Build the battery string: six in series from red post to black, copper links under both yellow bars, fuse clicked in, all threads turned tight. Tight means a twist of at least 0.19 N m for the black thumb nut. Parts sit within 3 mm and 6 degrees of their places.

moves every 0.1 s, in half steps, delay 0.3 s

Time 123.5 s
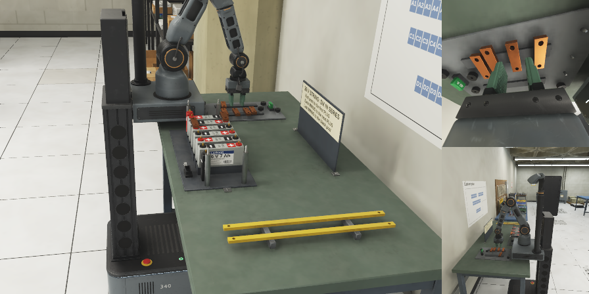C525 R526673728500600500402500479036e493546718

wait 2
R500504500
R501510502
R501522502
R501534502500502500500
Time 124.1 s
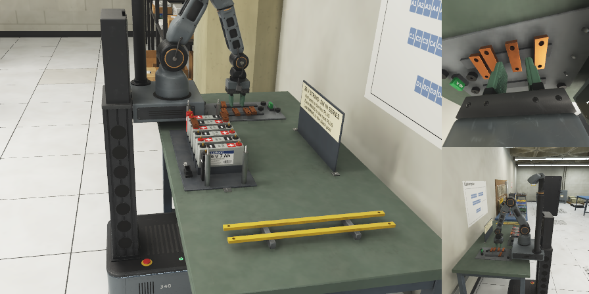C525 R526673728500600500402500479036e493546719

R502536501
R500530500500500500496
R498518499
R500508500
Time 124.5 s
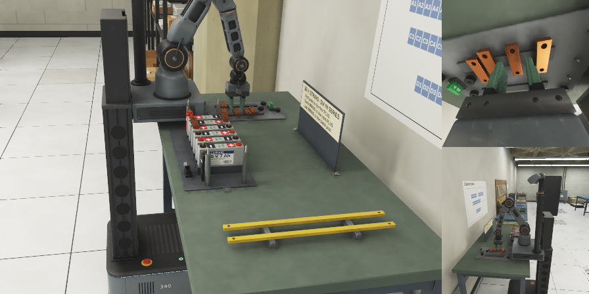C525 R527679729500600500402500480036e499550720

hold
hold
R500500500500500500468
hold
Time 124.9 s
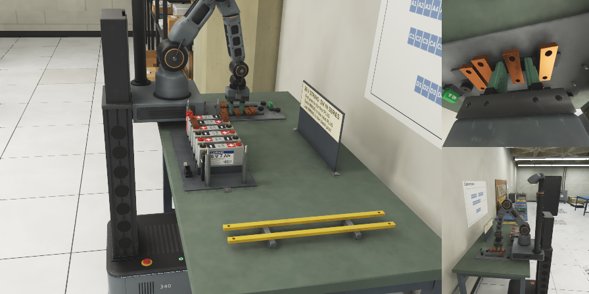C525 R527682729500600500402500480032e502551721

hold
hold
hold
hold
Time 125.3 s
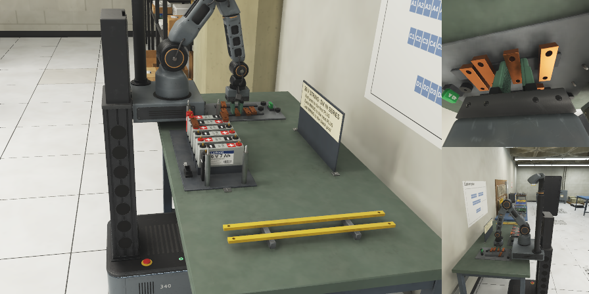C525 R527682729500600500402500480021e502551721

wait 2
R500496500
R501490498
R504478493
R509466482
R518456464
R526454443
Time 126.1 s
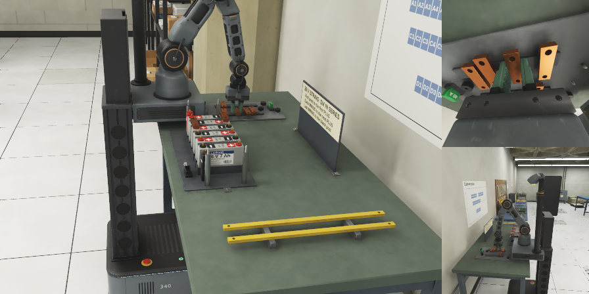C525 R527680728500600500402500479021e500550720

R532460422
R534466408
R530468400
R524470399
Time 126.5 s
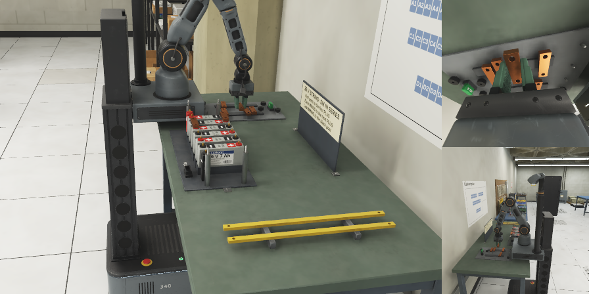C525 R532671717500600501402500480021e494546712

R515472396
R507472394
R501470392
R494470395
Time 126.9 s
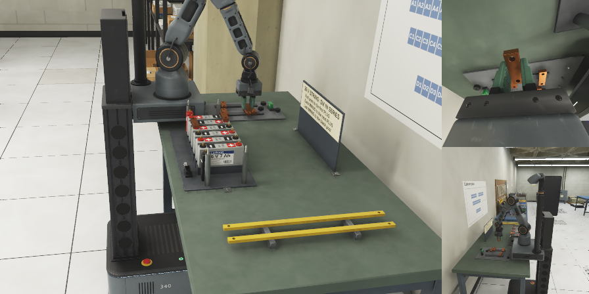C525 R538665696500600501402500480021e491544703

R485472396
R480472395
R471470396
R464472399
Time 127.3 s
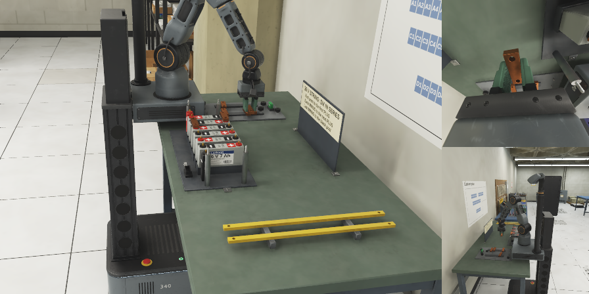C525 R537659673500600501402500479021e487544696

R459474401
R454478404
R451490414
R451502422
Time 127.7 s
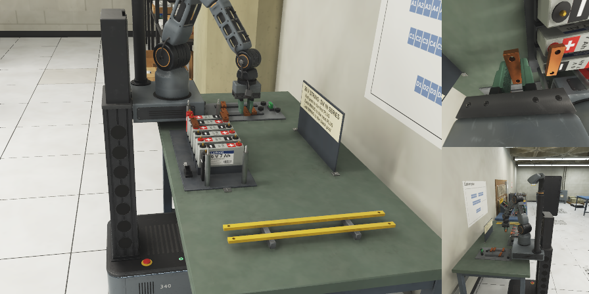C525 R530653652500600500402500479021e482544690

R461512439
R470516458
R483516479
R493510490
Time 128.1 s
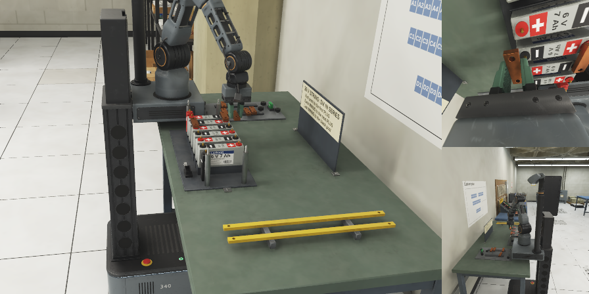C525 R521652635500600500402500479021e480545683

hold
hold
hold
R500502500
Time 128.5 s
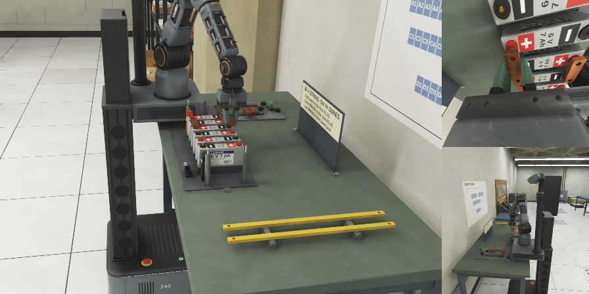C525 R518654632500600500402500479021e480546680

R502504501
R502510499501498498500
R502514499
R501516498
R500516500
R500516500
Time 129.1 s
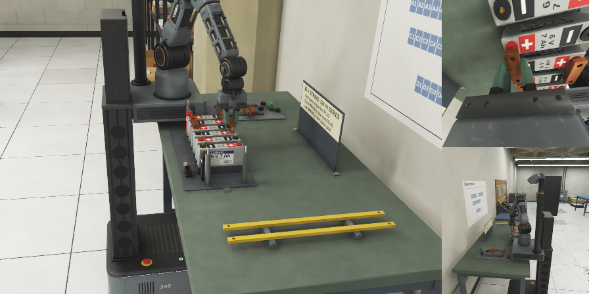C525 R519656632501600500402501479021e481547679

R500512500
R499506502
R499502502
hold
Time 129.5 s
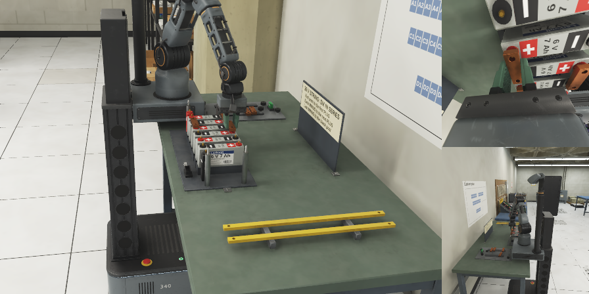C525 R519660632501600500402501479021e482548677

hold
hold
R500502500500500500510
R500502500500500500509
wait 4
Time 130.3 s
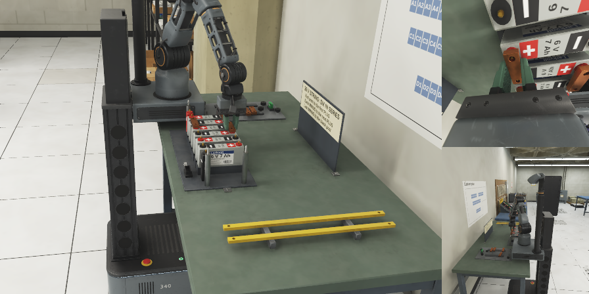C525 R519660632500600500402500479024e482548677

R500498500
R500494500
R502482501500500500506
R501466504
R506456516
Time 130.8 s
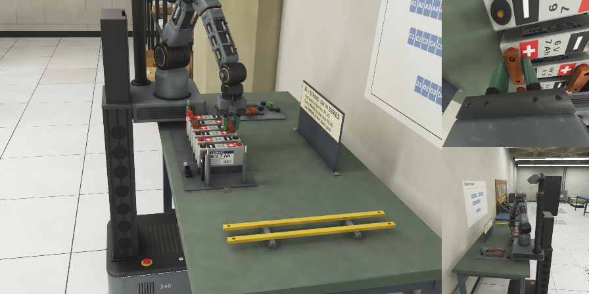C525 R519660632501600500402501479030e482548678

R511452534500502500500
R518460555
R525474575502502501500
R530490592502502501500
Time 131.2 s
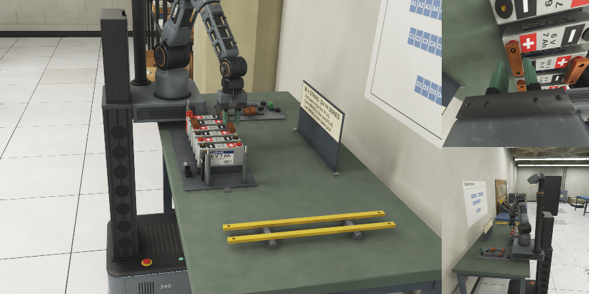C525 R520653634501600500402501479036e479545684

R535502599500504500500
R534508603
R534514603500502500500
R534516603502504501500
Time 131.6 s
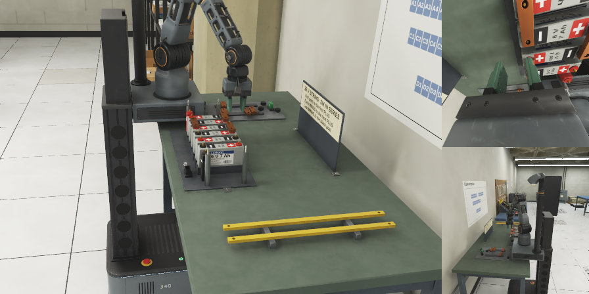C525 R525648651500600500402500480036e477541693

R534518601
R535520603
R535522603501502498500
R535520603501504498500
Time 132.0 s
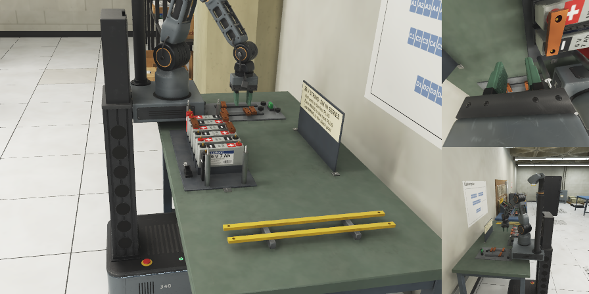C525 R531651673500600500401500483036e478540700

R535520603
R534520601502504501500
R536522601
R535522603
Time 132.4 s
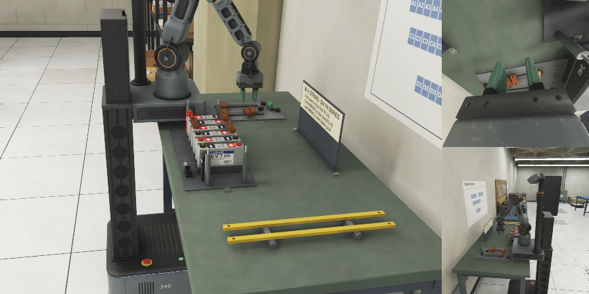C525 R539656698500600500401500485036e484542705

R535520603500502500500
R535520603500504500500
R538520602
R537520604502504499500
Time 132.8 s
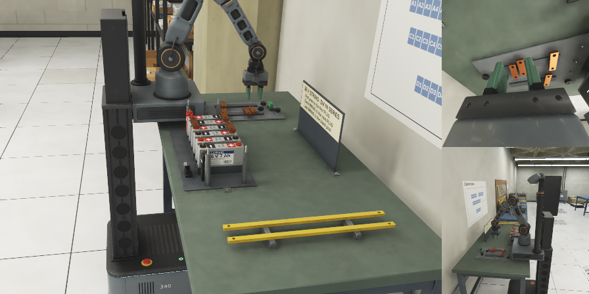C525 R546660720500600499401500487036e492545713

R535522603
R533526597
R533532590500502500500
R528534572
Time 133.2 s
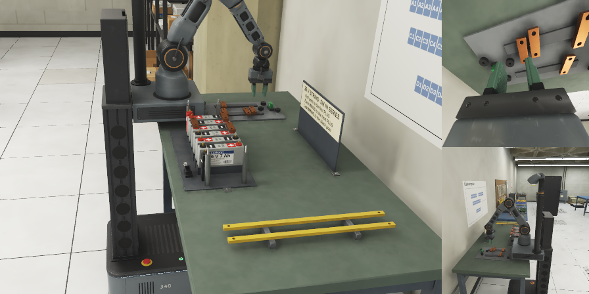C525 R552663739500600500401500489036e499550723

R519534551502502501500
R510528530502502499500
R506518514
R503508503
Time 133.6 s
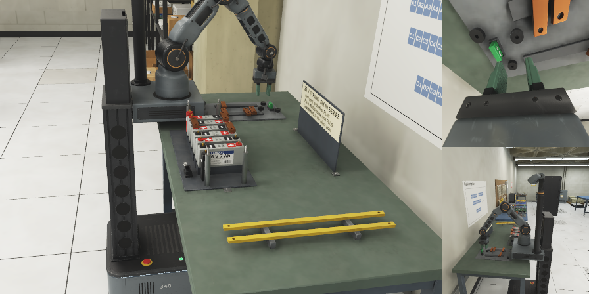C525 R557670756499600499400499490036e506558732

hold
hold
R500500500
R499500502
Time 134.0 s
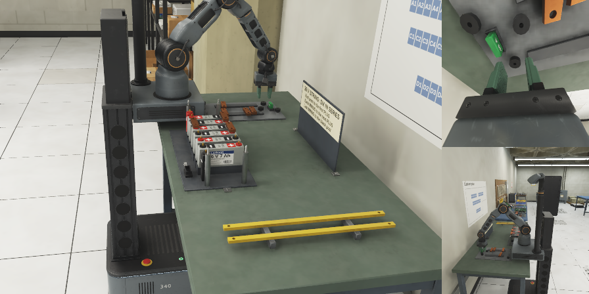C525 R558673759500600500400500491036e508560733

hold
hold
B497500499
B486500499
B471500500
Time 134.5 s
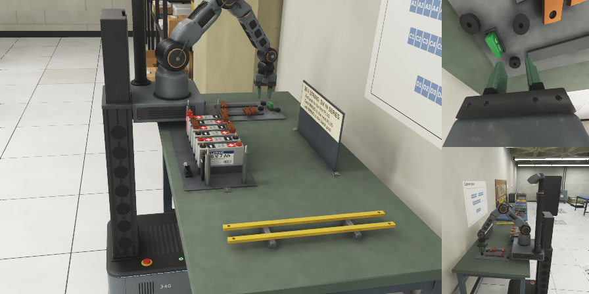C525 R558673759500600500400500491036e508560733

B458500501
B448500502
R500500500 B441500502
B438500502
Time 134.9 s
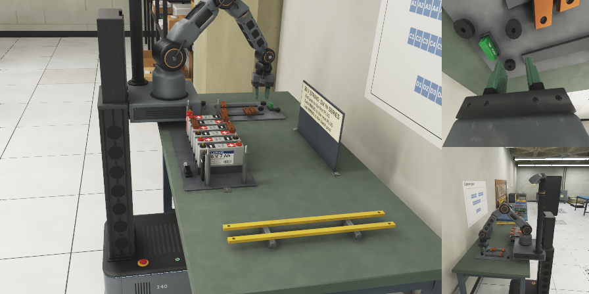C525 R551673757500600500400500492036e497560731

B442500501
B449500501
B459500500
B472500500
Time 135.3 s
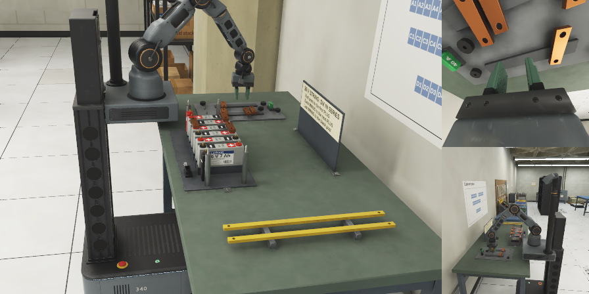C525 R523673751500600500400500491036e473560726

B487500500
hold
hold
hold
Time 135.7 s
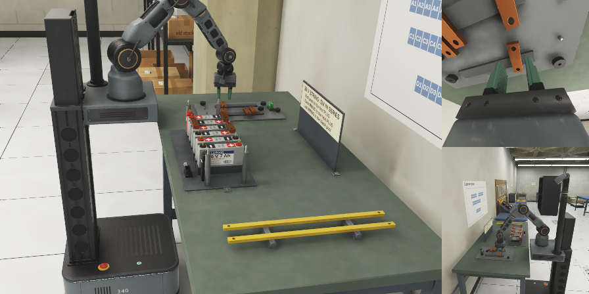C525 R511673749500600500400500491036e460560723

hold
hold
hold
hold
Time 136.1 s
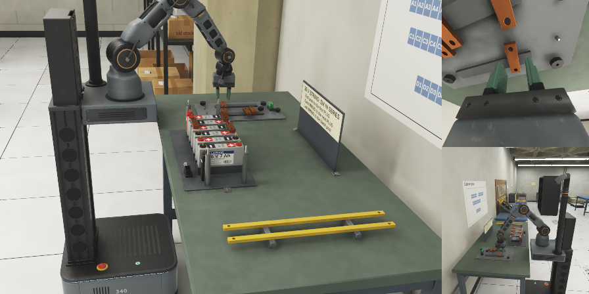C525 R511673749500600500400500491036e461560723

hold
R501504502
R503510503
R505522505
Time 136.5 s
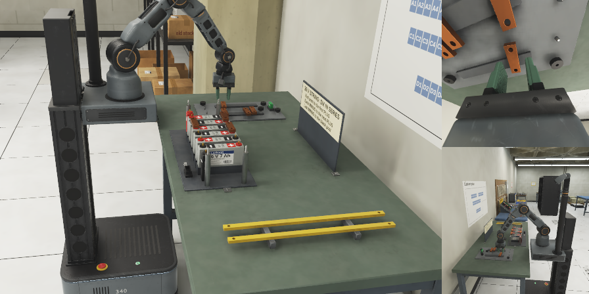C525 R511673749500600500400500491036e461560723

R505534505
R503538503
R502530501500500500496
R500518500
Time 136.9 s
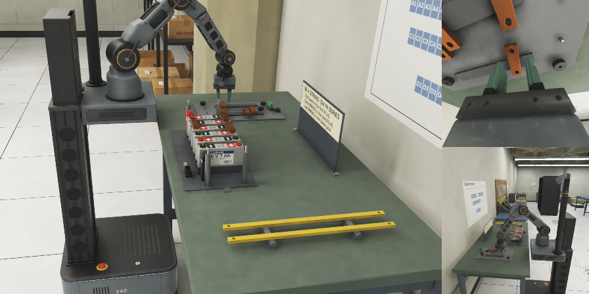C525 R512678750500600500400500491036e463563725

R500508500
hold
hold
R500500500500500500468
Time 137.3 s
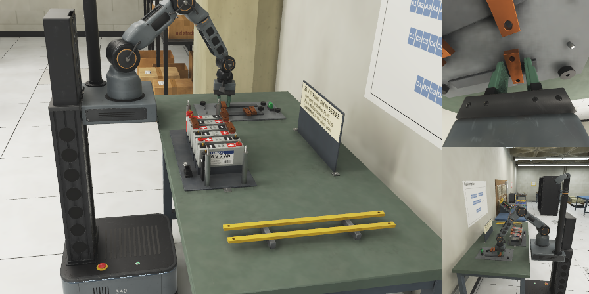C525 R512682750500600500400500491032e465565726

hold
hold
hold
hold
